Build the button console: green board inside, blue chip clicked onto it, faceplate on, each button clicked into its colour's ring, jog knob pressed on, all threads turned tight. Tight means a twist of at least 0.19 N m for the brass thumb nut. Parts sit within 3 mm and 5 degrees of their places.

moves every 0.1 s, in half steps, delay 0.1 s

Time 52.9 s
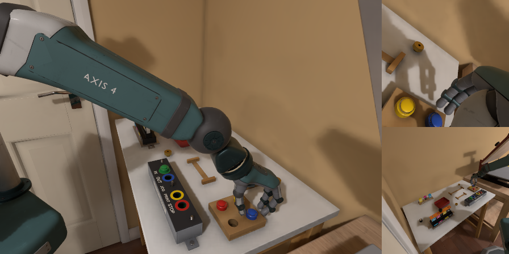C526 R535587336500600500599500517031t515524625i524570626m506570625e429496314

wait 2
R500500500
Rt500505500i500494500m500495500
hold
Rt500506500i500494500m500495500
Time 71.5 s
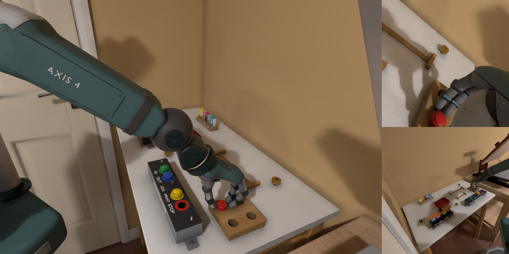C526 R519589343500600500597500523025t515527624i524566626m507567626e419491315

Rt500504500i500494500m500494500
Rt500499500i500498500m500495500
Rt501504499i499497499m500499499
Rt501510497i499495498m500498498
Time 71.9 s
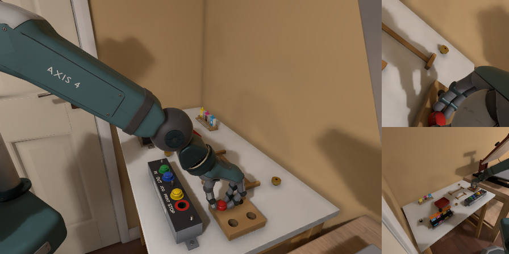C526 R519589343500600500597500523020t515528625i525562626m507562626e419491315

Rt502515496i499493498m499496498
Rt501515496m499495498
R500496500i498492497m499494497
R500472500
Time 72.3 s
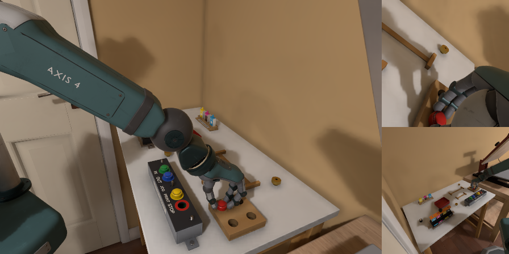C526 R519589343500600500597500523018t515530624i525562626m506563625e419491315

R497446499
R472428495m500494498
R445428491
R421448488500498500500
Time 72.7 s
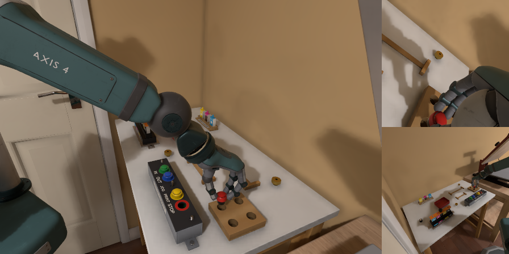C526 R518580343500600500597500523017t515529624i524561625m506562625e413488313

R413474486
R420492487
R438496490
R463498495
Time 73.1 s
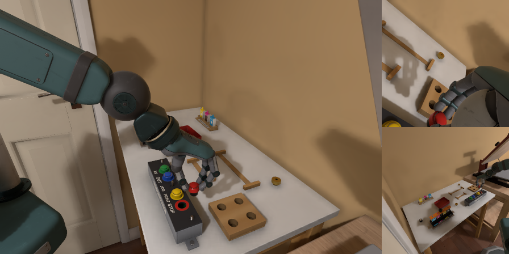C526 R501572340501600500597499524017t515529624i524561625m506562625e395484309

hold
hold
hold
R501508502498498501500
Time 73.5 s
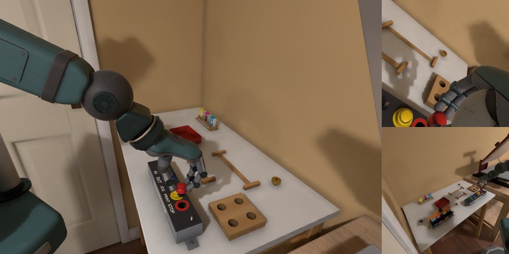C526 R496572339500600500597500524017t515529624i524561625m506562625e391484308

R501516502
R499528503
R498534501
R498536501
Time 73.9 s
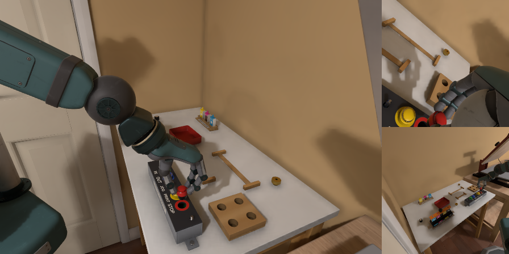C526 R496576340500600500597501526017t515529624i524561625m506562625e394484309

R500532500
R500524500
R500518500
hold
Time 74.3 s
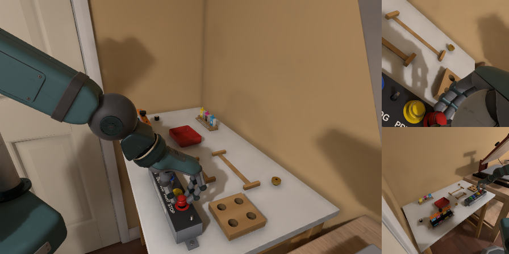C526 R496582340500600500597500525017t515529624i524561625m506562625e396484309

R500504500
hold
hold
Rt500507498i500496499m500497499
R497500499t499500500i500499500m500499500
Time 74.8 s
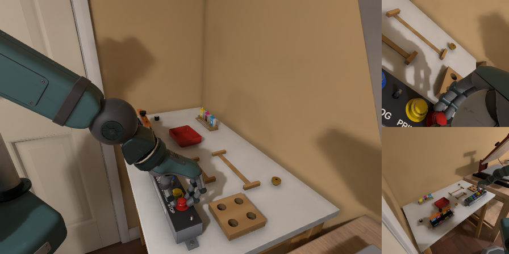C526 R496583340500600500597500525017t515529624i524561625m506562625e397484310

Rt500498500i500502500m500502500
Rt500496500i499504500m500504500
Rt501494500i500508500m500507500
R500496500t501496500i500508500m500507500
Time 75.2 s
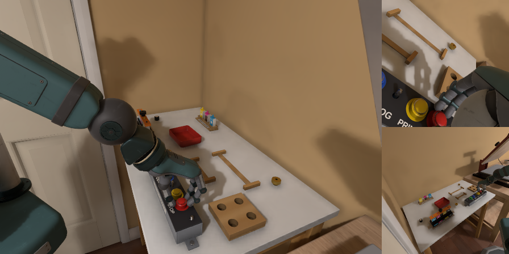C526 R496583339500600500597500525024t514526624i524564626m506565625e397484310

R500482500t501498500i500505500m500504500
R504468500i500501500
R526474502500502500500
R545490503
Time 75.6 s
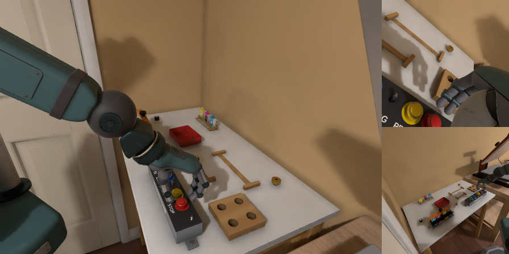C526 R497579339500600500597500525032t515523624i524570626m506571625e395484309

R538510502500502500500m501499500
R516518500
R500524500
R497532499
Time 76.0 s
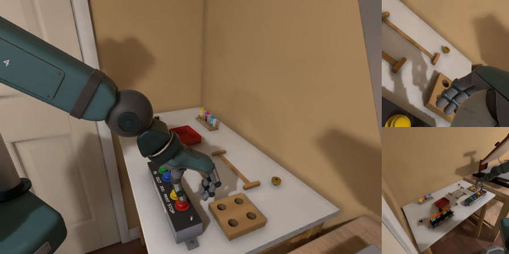C526 R503580340500600500597500524032t515523624i524570626m507570625e401485311

R499532498
hold
Rt501500501
R499530498
